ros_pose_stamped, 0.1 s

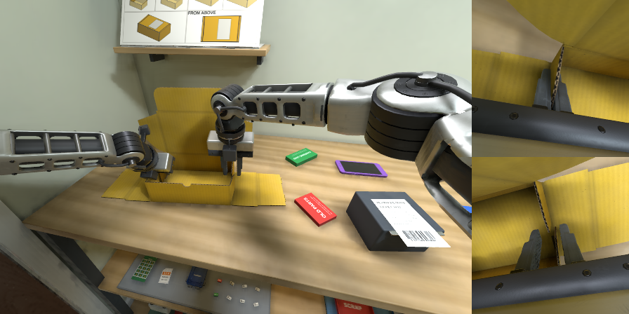R 550 10 866, 15 -1 -99, -8 -100 0, 28. L 608 227 819, 62 -5 -79, -8 -100 0, 2. Base. Head 0 34. Camera 127 -1 1197, 83 0 -56, 0 -100 0
right_pose: {position: {x: 0.5505, y: 0.0097, z: 0.8660}, orientation: {x: 0.996, y: -0.040, z: 0.075, w: 0.004}}
right_gripper: {position: 0.0280}
left_pose: {position: {x: 0.6079, y: 0.2269, z: 0.8190}, orientation: {x: 0.944, y: -0.036, z: 0.327, w: 0.013}}
left_gripper: {position: 0.0022}
base: {forward: 0.0000, left: 0.0000, turn_left: 0.000}
head: {pan: -0.001, tilt: 0.594}

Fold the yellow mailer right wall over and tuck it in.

right_pose: {position: {x: 0.5461, y: -0.0134, z: 0.8982}, orientation: {x: 0.995, y: -0.040, z: 0.095, w: 0.006}}
right_gripper: {position: 0.0211}
left_pose: {position: {x: 0.6063, y: 0.2290, z: 0.8023}, orientation: {x: 0.942, y: -0.040, z: 0.332, w: 0.015}}
left_gripper: {position: 0.0000}
